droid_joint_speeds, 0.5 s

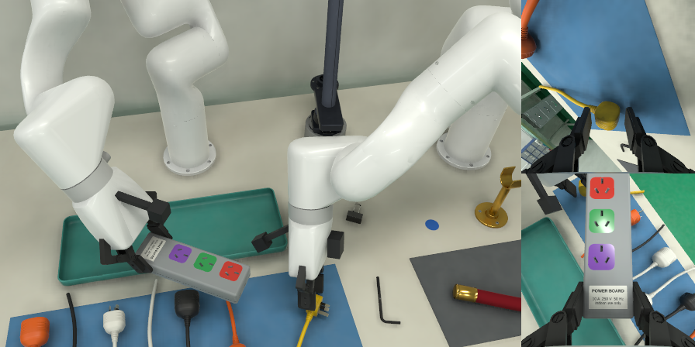R joints 43 -33 -62 152 1 41 -84, 420 -356 151, 19 46 -87, 92 -39 0, 59. L joints 12 35 43 115 -73 46 -7, 447 -79 45, 45 3 -90, -83 38 -40, 47. Camera 889 -179 848, -67 2 -74, 2 100 0

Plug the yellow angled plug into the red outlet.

[0.00, 0.00, 0.00, 0.00, 0.00, 0.00, 0.00, 0.44, 0.02, 0.03, -0.03, -0.02, -0.03, 0.00, 0.02, 0.95]
